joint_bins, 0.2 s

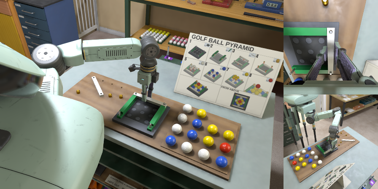R joints -32 112 86 98 68 91 -143, 699 -173 62, 1 1 -100, 97 -25 1, 18. Torso joints 594. Base. Camera -50 -296 703, 75 14 -64, 22 -98 4

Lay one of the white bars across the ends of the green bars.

128 128 128 128 128 128 128 70 128 128 128 128
